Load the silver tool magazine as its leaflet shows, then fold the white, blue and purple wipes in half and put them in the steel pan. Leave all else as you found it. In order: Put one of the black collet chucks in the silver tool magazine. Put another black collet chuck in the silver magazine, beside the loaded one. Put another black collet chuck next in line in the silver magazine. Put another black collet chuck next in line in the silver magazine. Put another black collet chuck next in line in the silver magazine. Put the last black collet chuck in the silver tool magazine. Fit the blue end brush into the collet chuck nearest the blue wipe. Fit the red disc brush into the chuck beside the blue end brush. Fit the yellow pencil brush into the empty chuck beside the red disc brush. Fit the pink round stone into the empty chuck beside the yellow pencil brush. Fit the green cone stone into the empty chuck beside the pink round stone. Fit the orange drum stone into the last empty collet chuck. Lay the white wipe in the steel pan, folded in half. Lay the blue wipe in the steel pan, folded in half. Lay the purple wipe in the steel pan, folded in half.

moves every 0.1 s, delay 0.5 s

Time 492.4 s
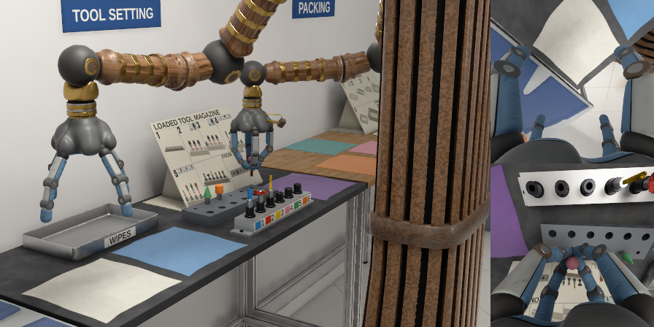C514 R507626765499600500402499482009t500486678i515500679m500515678r486500679e609543778 L418601590500600500555500584195t500610679i610500679m500390679r390500679e488536666

R512499481
R512500482
R513500484
R514499486
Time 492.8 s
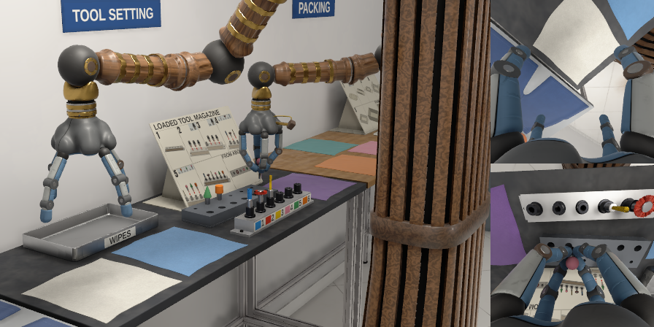C514 R513626757499600500402499482009t500486678i515500679m500515678r486500679e615544776 L418601590500600500555500584195t500610679i610500679m500390679r390500679e488536666

R515499488
R514500489m499473482r528499481
R512501490
R511502491
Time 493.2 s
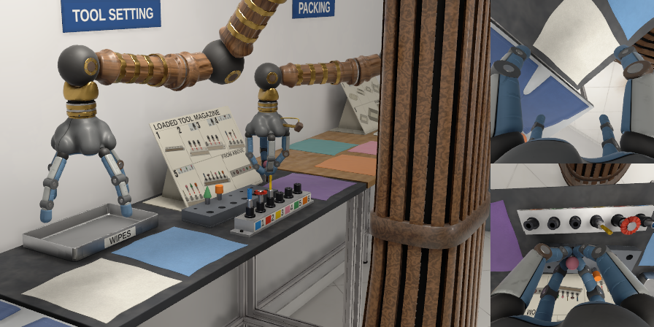C514 R518626749499600500402500482009t500486678i515500679m500515678r486500679e619544774 L418602590500600500555500584195t500610679i610500679m500390679r390500679e488536666

R509504493
R506505495
R504506497
R502505499
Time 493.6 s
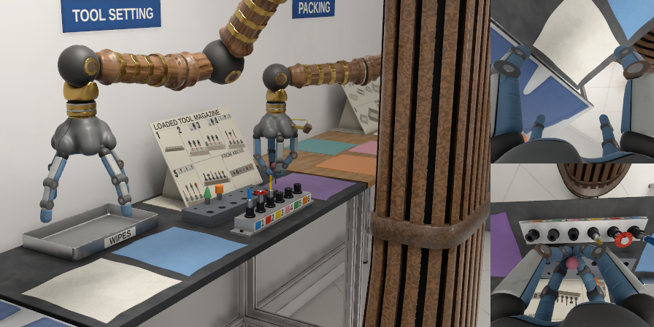C514 R524626744499600500402499482009t500486678i515500678m500515678r486500679e623544774 L418601590500600500555500584195t500610679i610500679m500390679r390500679e488536666

hold
R501500499
hold
hold
